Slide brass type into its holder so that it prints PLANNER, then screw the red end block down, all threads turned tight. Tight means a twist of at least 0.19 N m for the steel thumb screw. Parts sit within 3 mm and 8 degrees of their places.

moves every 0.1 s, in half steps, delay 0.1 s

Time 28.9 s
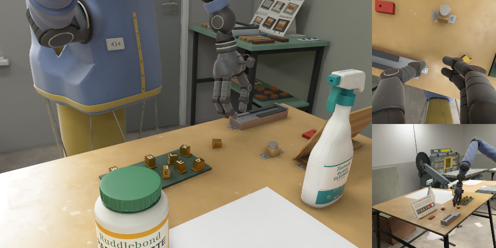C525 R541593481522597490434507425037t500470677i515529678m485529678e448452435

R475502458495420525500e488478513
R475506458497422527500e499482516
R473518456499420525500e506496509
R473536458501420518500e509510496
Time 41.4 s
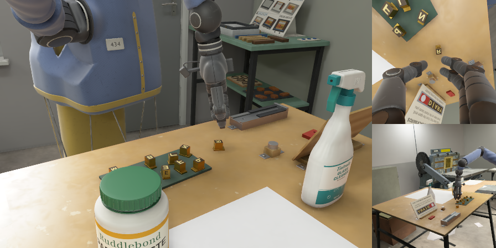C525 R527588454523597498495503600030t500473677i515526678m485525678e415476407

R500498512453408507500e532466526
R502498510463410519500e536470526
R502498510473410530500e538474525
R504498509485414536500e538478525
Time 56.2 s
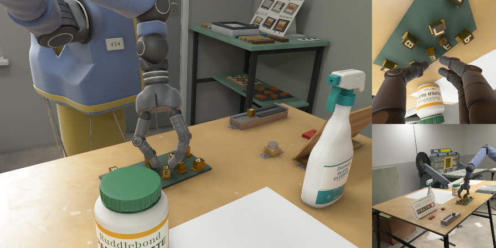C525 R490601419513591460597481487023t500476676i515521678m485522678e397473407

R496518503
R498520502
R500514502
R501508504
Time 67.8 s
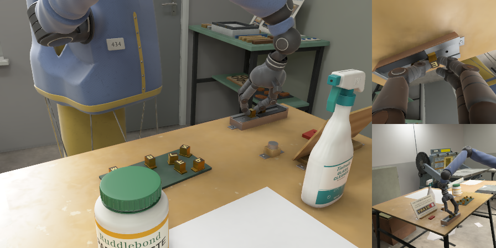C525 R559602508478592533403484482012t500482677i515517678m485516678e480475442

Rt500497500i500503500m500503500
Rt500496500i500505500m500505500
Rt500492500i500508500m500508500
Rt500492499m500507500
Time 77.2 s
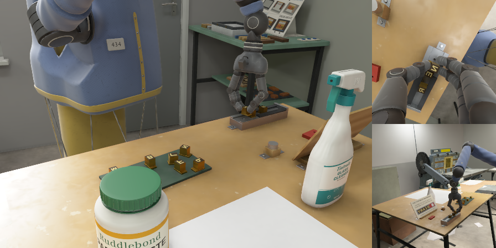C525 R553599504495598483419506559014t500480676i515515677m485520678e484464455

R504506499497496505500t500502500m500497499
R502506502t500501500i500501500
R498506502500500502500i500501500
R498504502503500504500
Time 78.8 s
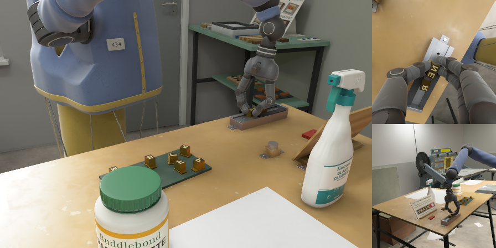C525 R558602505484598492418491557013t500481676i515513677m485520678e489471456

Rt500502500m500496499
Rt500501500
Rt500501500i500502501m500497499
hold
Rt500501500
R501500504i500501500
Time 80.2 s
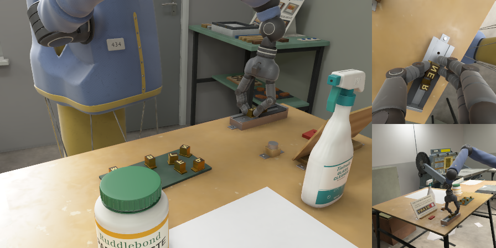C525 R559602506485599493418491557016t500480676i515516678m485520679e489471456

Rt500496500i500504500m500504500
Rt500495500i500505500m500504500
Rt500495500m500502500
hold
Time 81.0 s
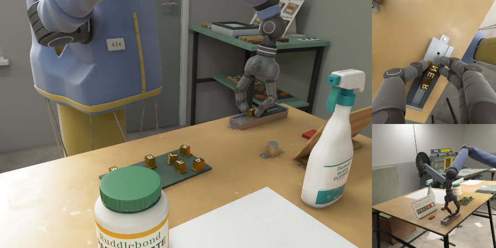C525 R558600505485599493418491557027t500474677i515521678m485524679e489470456

R454458452499488494500t500501499m500499499
R431468428497482484500t500502499i500501500
R416486413495480476500t500501500i500501500e384474407
R410494404493478477500e371480405
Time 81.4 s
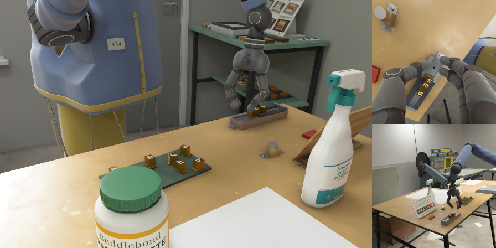C525 R547594493494599489412499548026t500475676i515522678m485523678e475463447

R410498404492476481500e371488413
R410498404493476493500e385492431
R412498403491478508500e409492453
R413504401492480522500e437494472
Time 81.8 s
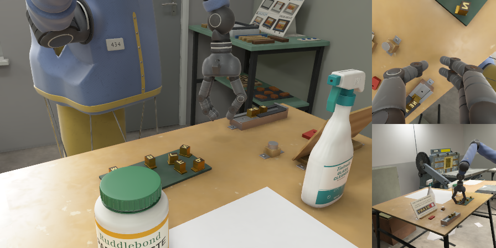C525 R527593472506599485406511532026t500475676i515523678m485523678e448459430

R416512402492482532500e464496485
R423522409492484532500e483506487
R432534422494484524500e484514483
R451528446495488515500
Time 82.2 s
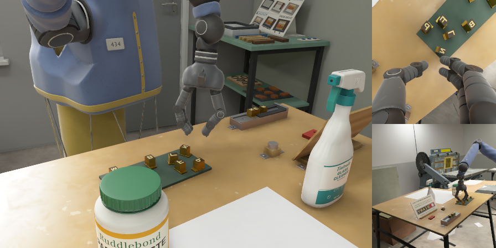C525 R509598452489597480402493518026t500475676i515523678m485523678e437458425

R472512473
R491502494496498503500
hold
hold
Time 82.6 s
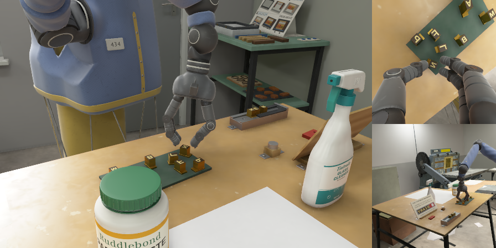C525 R503601446486597478402489514026t500475676i515523678m485523678e434459423

R500498502
hold
R500500500
R500502498
R500506498
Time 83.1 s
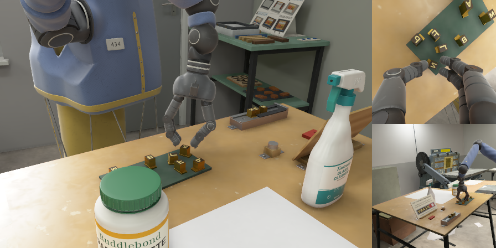C525 R503601446486597478402489514026t500475676i515523678m485523678e434460423

R500512498
R500516498
R500516500
R498512502
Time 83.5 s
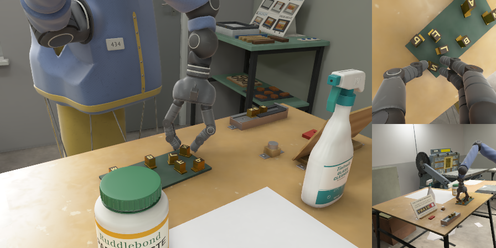C525 R503604445486597478402489514026t500475676i515523678m485523678e435462422

R499508504
hold
hold
hold
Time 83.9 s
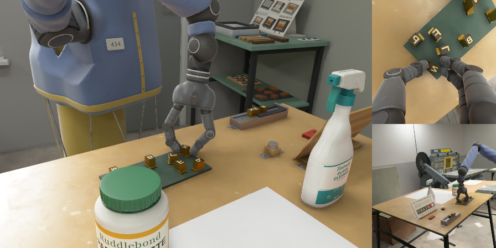C525 R503606445486597478402489514026t500475676i515523678m485523678e436463421

hold
Rt500503500i500497500m500497500
Rt500505500i500495500m500496500
Rm500496500
Rt500503499i500498499
Rt500509497i500493498m500493498
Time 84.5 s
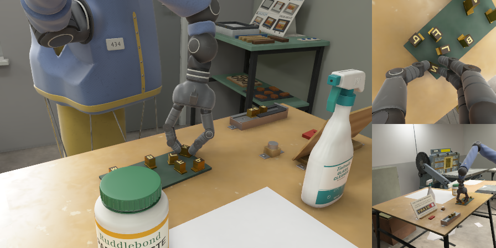C525 R503606445486597478402489514018t500479677i515519678m485520678e436463421

Rt500514494i500490496m500489496
Rm500489496
R500490502t500510496i500494498m500488496
R501478504t500508498i500499500m500488496
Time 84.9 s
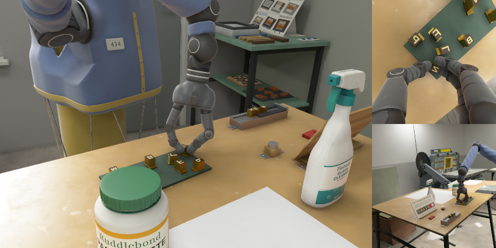C525 R503606445486597478402489514009t500483675i515510674m485520678e436463421

R507456513500502500500t500506498i500501501m500489497
R517440525500504498500t500505498i500502501m500491497e494468522
R541444553500510490500t500504499i500503502m500492498e509472527
R563460581500518482500t500502500i500504502m500493498e529486525
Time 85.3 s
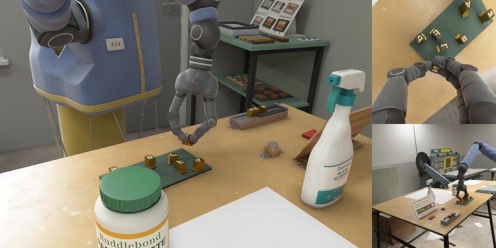C525 R506597448487597478402490517010t500483675i515510675m485521678e434458424

R576480599501522475500t500501500i500504501m500494498e542502518
R584492608502524471500t500501500i500504501m500495499e553508520
R585500612502524477500t500500499i500503501m500496499e578510536
R587500611502526489500i500503501m500497499
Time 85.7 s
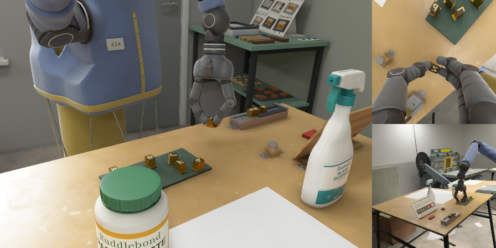C525 R524593468501598479406508533014t500481676i515514677m485520678e444456430

R584502606498526502500t500500499e621526564
R576504595496524513500t500502500i500501500m500496499
R572510588495522515500t500505499i500498499m500494498
R573520590495522515500t500509497i500495498m500492497
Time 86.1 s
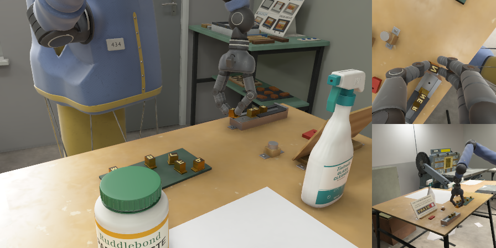C525 R541594489493597478413505549016t500480676i515516677m485519678e469460444

R563524581496520511500t500508497e599532591
R541516555497512505500t500506498i500498499e558512566
R517504525498506498500t500504499i500500501m500493498e521496537
R504498507500502498500t500503499i500501501m500494498e505494513
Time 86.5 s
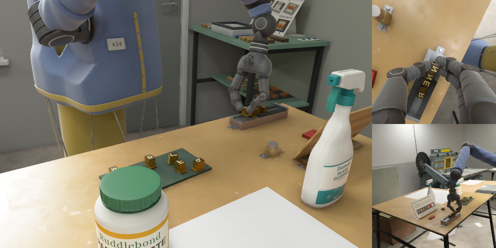C525 R553599503484596476420501560012t500482676i515512676m485520678e490465463

Rt500503499i500502501
Rt500502500m500495499
Rt500501500i500502501m500496499
R501498504502498500500i500503501m500497499
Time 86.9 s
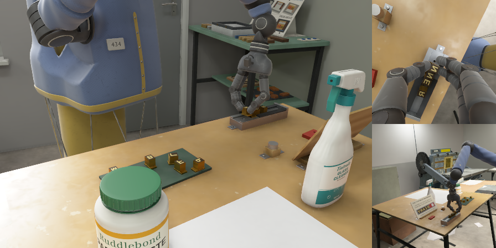C525 R553599503484596477420501560014t500481677i515514677m485520678e491463465

R502502502504494501500t500501500e500498500
R502508500505494503500e499494506
R500508500504496501500m500498499e500490512
R498506502t500501499i500501500e500494510
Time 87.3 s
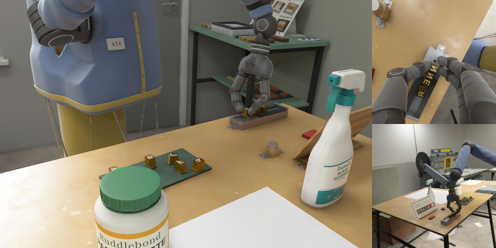C525 R554600503483596479418498557016t500480677i515516678m485520678e490463466

R499502504502500502500e502500502
R500502502507500505500
R502502498512500508500t500502499m500497499
R501502496512500508500t500505498i500498499m500495498
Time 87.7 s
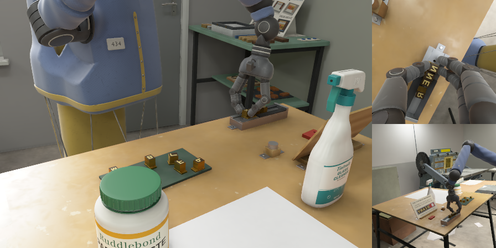C525 R554601503481597483418494557016t500479677i515517678m485520678e490462466

R502500498509500506500t500507498i500496499m500494498
R502500502t500507498i500496499m500494498
R505498507502500502500m500493498
R511498512t500505498m500494498
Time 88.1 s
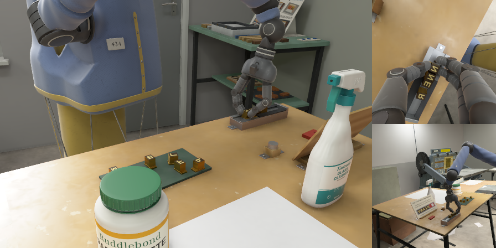C525 R554602502478597488418488556013t500482676i515514677m485520678e490464463

R519498515t500503499i500501500m500494499
R522498516t500501500m500495499
R517498515i500502501m500496499
R510498510t500501500i500502501
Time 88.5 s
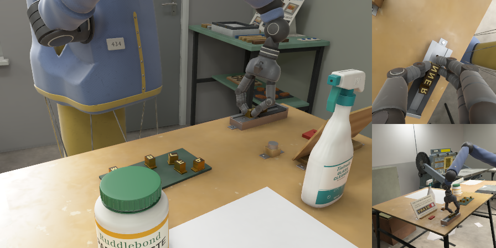C525 R558602505477597489418487556013t500481676i515514677m485520678e492465465

Rt500500499i500502501m500497499
Rt500499500
Ri500502500
Rt500501500i500501500m500496499
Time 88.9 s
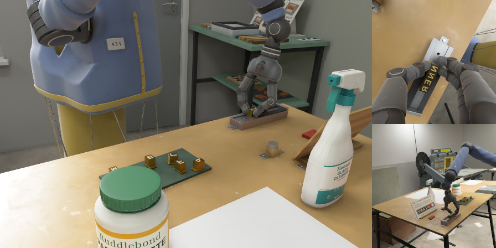C525 R559602505478597489418488556015t500480676i515516678m485520678e493466466

Ri500499500m500497499
Rt500501500i500499500m500499500
Rt500499500i500501500m500502500
Rt500497500i500503500m500503500
Rt500495500i500505500m500504500
hold
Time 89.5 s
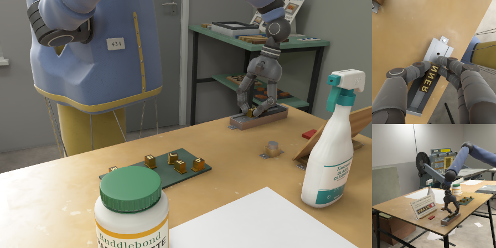C525 R559602505478597489418488556017t500480676i515517678m485522679e493466466

Rt500496500
Rt500496500
R498494502
R496482499498502500500
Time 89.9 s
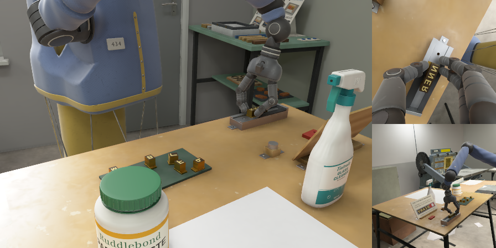C525 R559602505478597489418488556025t500475676i515521678m485524679e493466466

R487470488495510497500t500500501i500502500
R469460465492528489500i500503500e453474458
R450462441488544480500e426466435
R436474425488552472500e405470413
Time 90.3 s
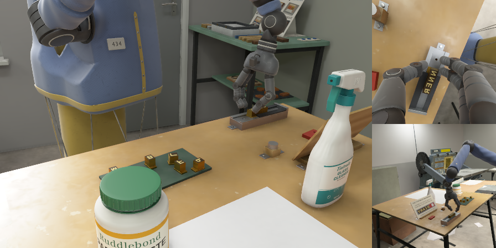C525 R554595500481597487427495568027t500474677i515523678m485524679e488462463

R430488422490556467500e397486400
R430496422493558467500m500499500e391502393
R434498425497556466500e388510396
R437498429499554464500e385514402
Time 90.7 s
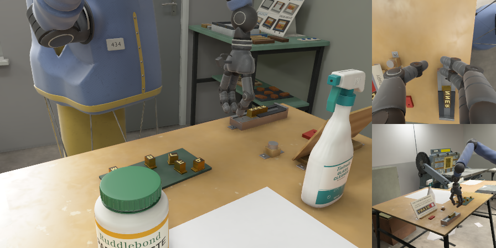C525 R540593483500599485462514591027t500474677i515524678m485524679e465457443

R437498429501554465500e382520409
R434498425503556465500e375526412
R432498422506558466500e368530418
R426498415508562468500e363536425
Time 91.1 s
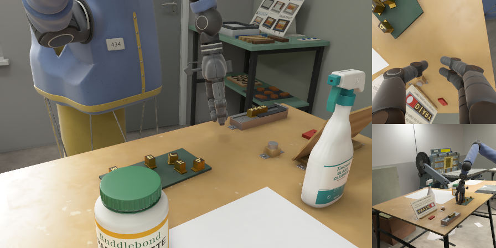C525 R526593467519596482505517598027t500475677i515524678m485524679e439461424

R423498407511566471500e358540432
R418498404512572477500e365536447
R415498400511576484500e379532463
R417496398508578488500e395526474
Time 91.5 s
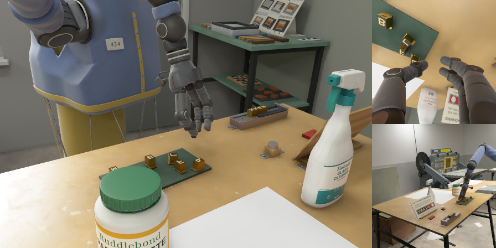C525 R508594447528593477556504583027t500475677i515524678m485524679e409468411

R417498398507578493500e411522483
R416504396505580493500e418524486
R416510396502578489500e420532485
R422522403501572485500e419546481
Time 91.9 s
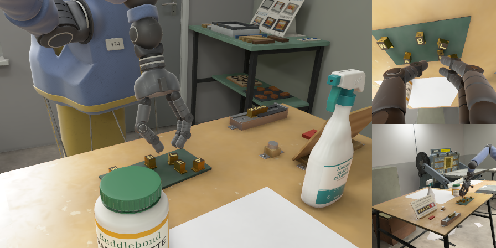C525 R489594424520593468592494539027t500475677i515524678m485524679e387473407

R431532416500562482500e417556480
R450528441501544484500e432548487
R473514469500524492500e460530492
R492502491
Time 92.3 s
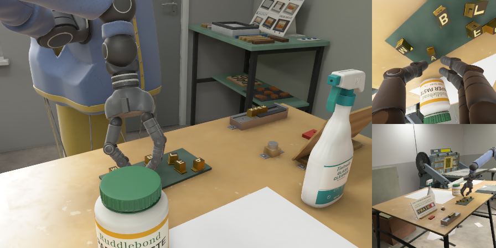C525 R476600409518591463598481501027t500475677i515524678m485524679e370483404

R500498500498502500500
hold
hold
hold
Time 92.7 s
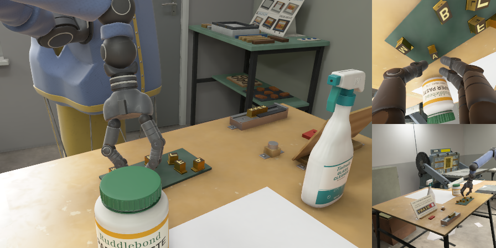C525 R476601408517591462598481499027t500475677i515524678m485524679e368484403

hold
hold
R501496504
hold
R500496502
